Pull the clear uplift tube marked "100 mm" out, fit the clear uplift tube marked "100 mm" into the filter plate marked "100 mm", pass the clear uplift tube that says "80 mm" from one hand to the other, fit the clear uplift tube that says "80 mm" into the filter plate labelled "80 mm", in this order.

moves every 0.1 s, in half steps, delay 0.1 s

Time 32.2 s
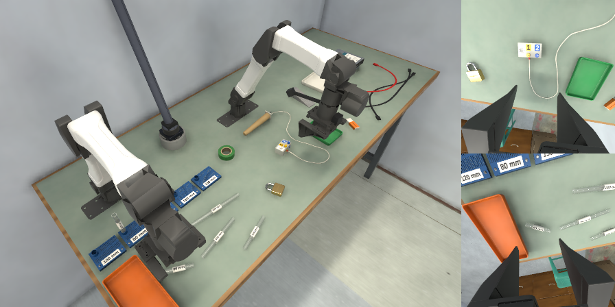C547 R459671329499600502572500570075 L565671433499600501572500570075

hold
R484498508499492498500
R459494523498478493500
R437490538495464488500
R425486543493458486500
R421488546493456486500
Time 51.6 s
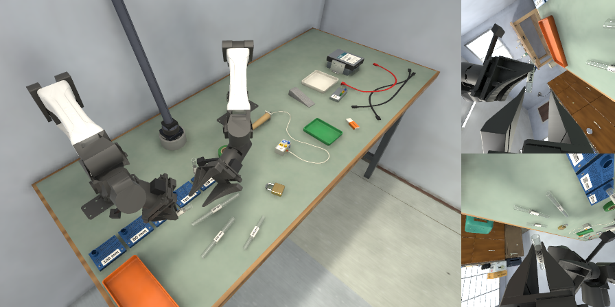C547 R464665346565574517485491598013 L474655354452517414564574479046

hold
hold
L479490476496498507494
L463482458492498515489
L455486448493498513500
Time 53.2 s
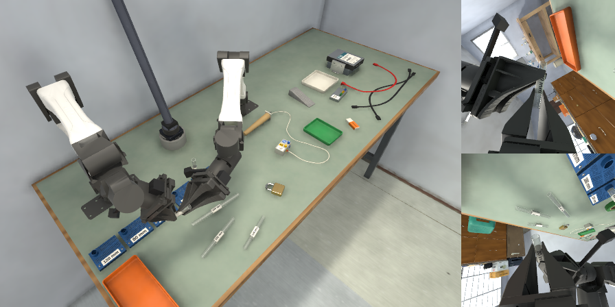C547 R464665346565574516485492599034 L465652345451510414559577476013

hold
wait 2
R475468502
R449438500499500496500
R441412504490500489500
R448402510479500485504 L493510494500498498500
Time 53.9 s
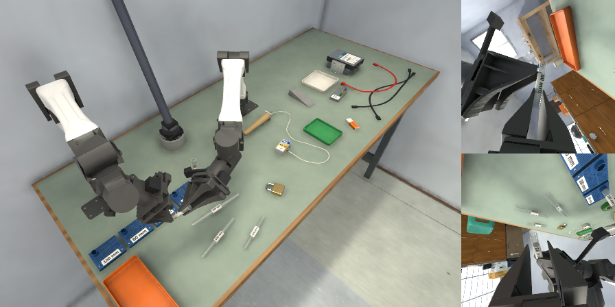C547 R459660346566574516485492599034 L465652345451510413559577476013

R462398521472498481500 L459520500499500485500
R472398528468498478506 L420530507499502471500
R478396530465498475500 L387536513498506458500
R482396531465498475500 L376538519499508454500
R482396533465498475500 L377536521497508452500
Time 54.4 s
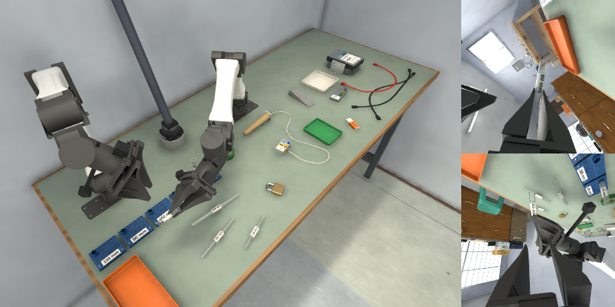C547 R452639350576565500486516598040 L452657346452518414570566475013

R481398534465498475504 L381536522497506452500
R478398538465498475500 L381534522497506452500
R477400535467498475500 L383536524497508454500
R480414532472498479500 L391542523498508458500
R485434527479498485500 L405548518499506463500
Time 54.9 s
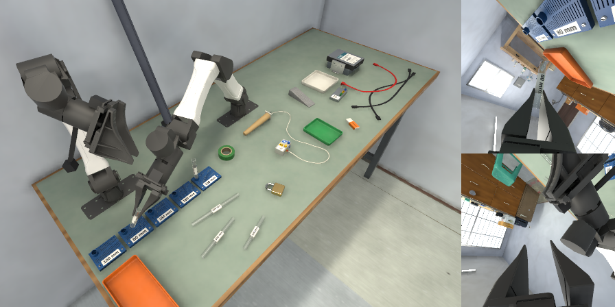C547 R448617355586548485491544589044 L427664350456532416587538469013

R488458522488498491500 L436548511500504475500
L466540506
L486528505501502494500
R499498506500498498500
R499498506
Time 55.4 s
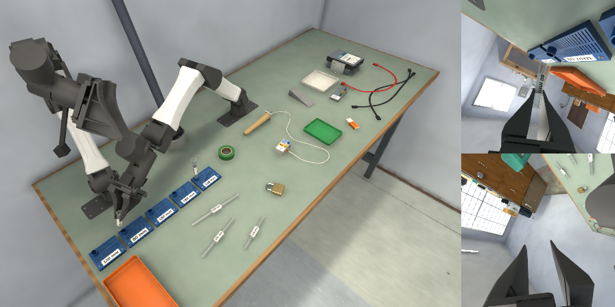C547 R447611358589542482494551586044 L417672353459538417591526467013

L499502496
hold
hold
hold
L500502498496508499500
L499504498492516498500
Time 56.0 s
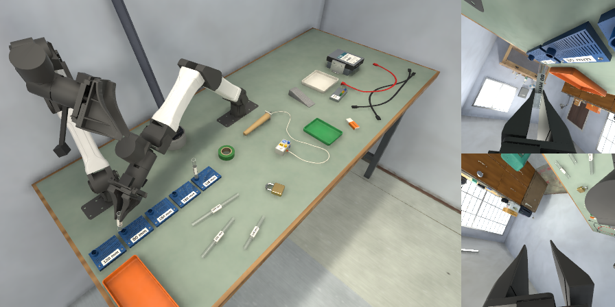C547 R447610358589542481494551586044 L416672353459538417591526467013

L498506501492524498500
L499506504492526498500
L501502502494518499500
L500498500496510499500
hold
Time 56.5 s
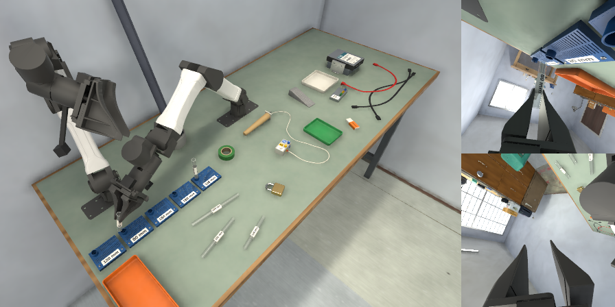C547 R447610358589542481494551586044 L416673353447535422585523453013

L500494498498502501500
L502492499
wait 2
L503506497500498500500
L505516495500498498500
L507530498503498497500
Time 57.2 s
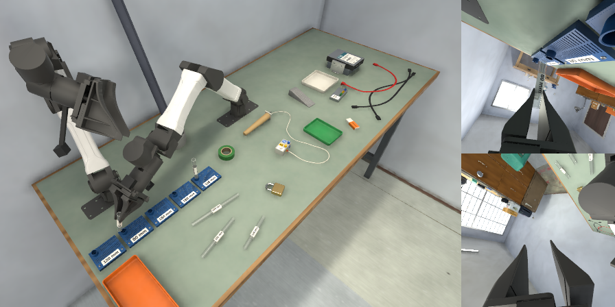C547 R447610358589542481494551586044 L416674353447535423585523452013

L507542504505498495500
L525552506510494494500
L539554510515492491500
L539564516518492484500
L537574517523494475500
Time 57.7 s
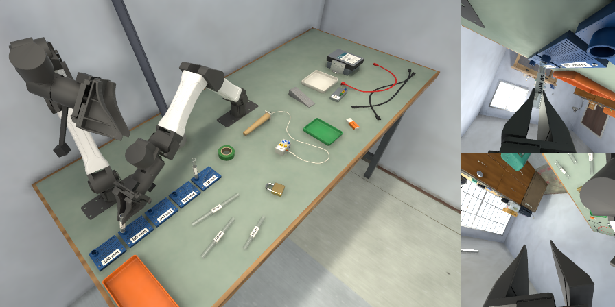C547 R447610358589542481494551586044 L418676353449536422586523454013

L536582519527494467500
L542590523530492462500
L541596527531492458500
L540600529534494455500
L539602532536494453500
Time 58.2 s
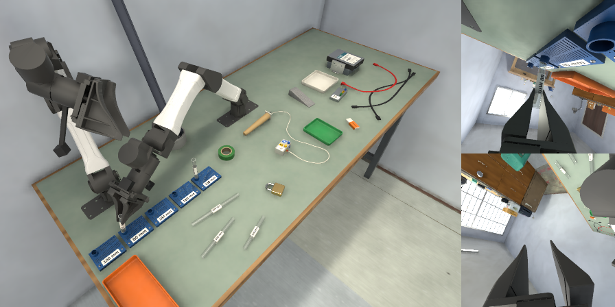C547 R447610358589542481494551586044 L416677353454543423588515456013

L537606534537494451500
L526612535534496455500
L518616535531498458500
L520616534
L525614533
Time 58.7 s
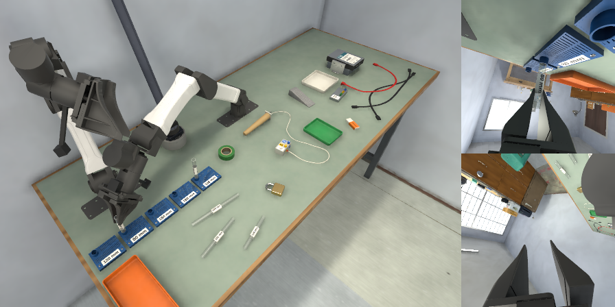C547 R447610358589542481494551586044 L414678353461552424590505457013

hold
hold
L540640547536500470500
L553670562546500464500
L561700577556500458500
L572730590563500452500
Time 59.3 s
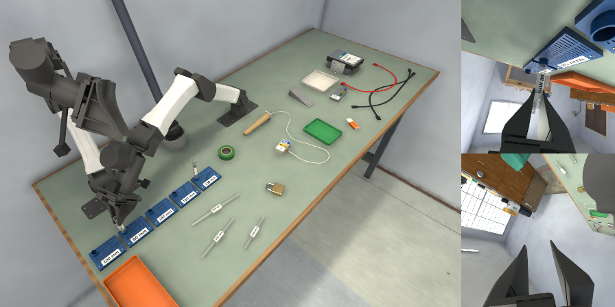C547 R447610358589542481494551586044 L414679353462553424591504458013

L584760603573500446500
L593782616578498443500
L597788625574498444500
L599786632569498445500
L600784628571500446500
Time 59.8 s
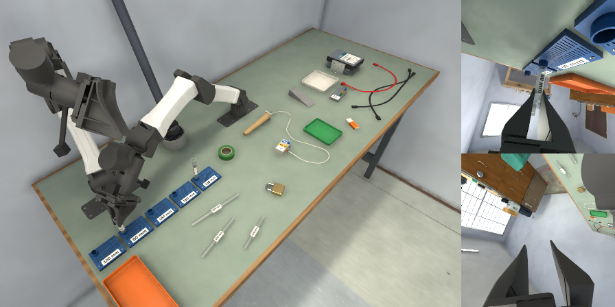C547 R447610358589542481494551586044 L414681353463555425591504458013

L598778619578500445500
L583744605570500449500
L571702588560500459500
L559662570547498466500
L546624555537498474500
L534588539525498482500
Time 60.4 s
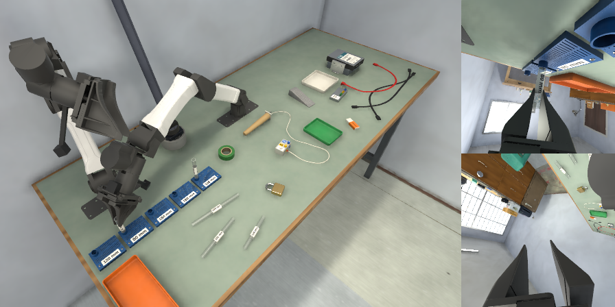C547 R447610358589542481494551586044 L414680353462552424591504458013

L521550522515500489500
L509510504505498495500
L496476493498498501500
L497470489495498503500
hold
hold
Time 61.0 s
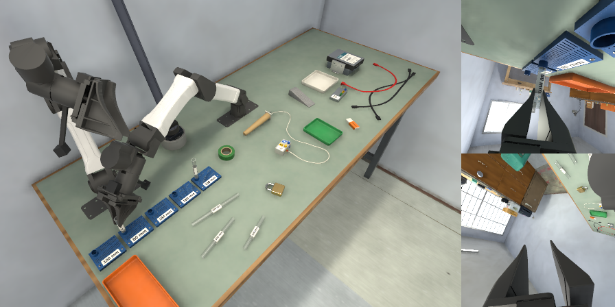C547 R447610358589542481494551586044 L414679352462552423591504458013

L497472489495498505523
hold
L495476495495500503500
hold
L502482500498500501505
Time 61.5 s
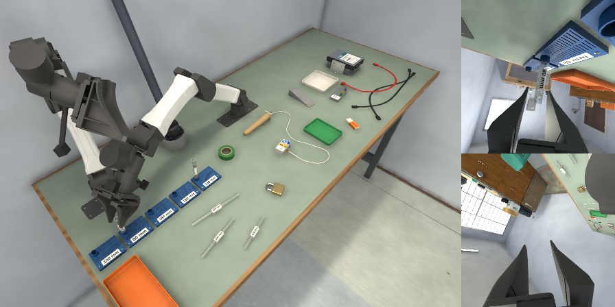C547 R447610358589542481494551586044 L413677351462550422591504458036

L510454517
L518424535498500500504
L530398547
L529392548
L519422538
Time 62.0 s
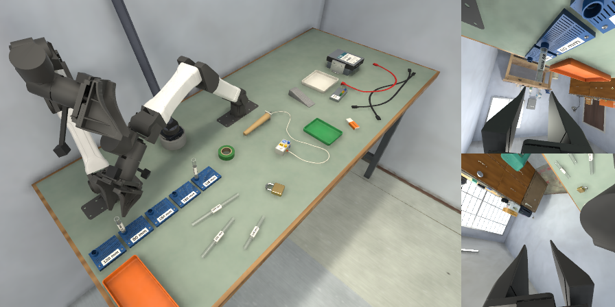C547 R447610358589542481494551586044 L417662357462549421591504458045

hold
hold
hold
hold
hold
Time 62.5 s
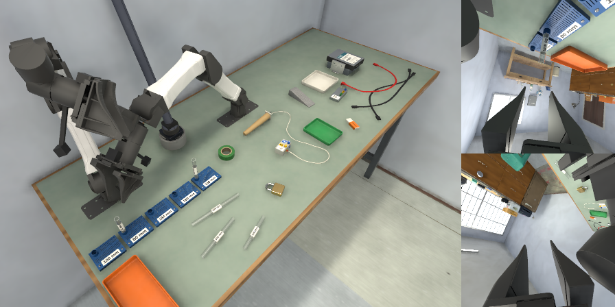C547 R447610358589542481494551586044 L418657360461548421591504458045

hold
hold
hold
hold
hold
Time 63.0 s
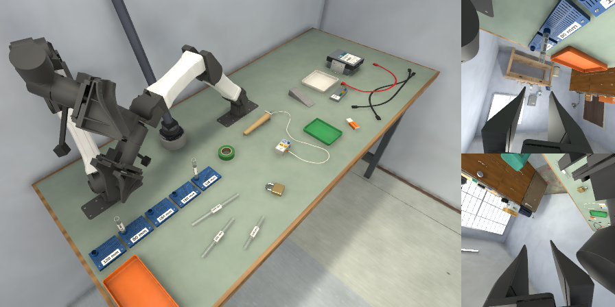C547 R447610358589542481494551586044 L418657360461548421591504458045

done
